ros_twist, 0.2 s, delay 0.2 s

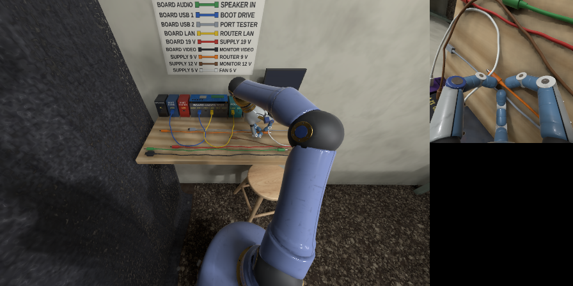R 545 -75 7, -3 -55 -84, 6 83 -55, 17, tips 0 -17 133, 14 8 133, -15 8 132. Base. Head 0 44. Camera 22 151 439, 72 0 -69, 0 -100 0

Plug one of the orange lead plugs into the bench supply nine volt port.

twist: {linear: {x: -0.002, y: -0.009, z: -0.002}, angular: {x: 0.00, y: 0.00, z: 0.00}}
gripper: {position: 0.007}
thumb: {thumb_x: 0.000, thumb_y: -0.019, thumb_z: -0.001}
index: {index_x: -0.009, index_y: -0.001, index_z: -0.002}
middle: {middle_x: 0.008, middle_y: -0.004, middle_z: 0.001}
cmd_vel: {linear: {x: 0.000, y: 0.000}, angular: {z: 0.00}}
head: {pan: 0.00, tilt: 0.00}
